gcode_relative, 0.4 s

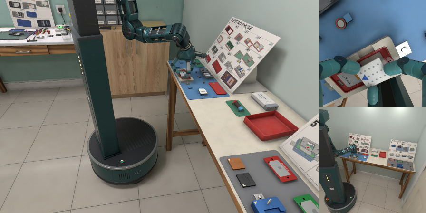R 303 -269 21, 1 1 -100, -98 -18 -1, 42, tips 0 -30 137, 24 14 137, -26 15 137. Base. Camera -272 -1011 482, 40 70 -59, 87 -49 2

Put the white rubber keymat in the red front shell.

G91 G1 X-0.3 Y-1.1 Z-4.6 A0.0 B0.0 C0.0 S27.1
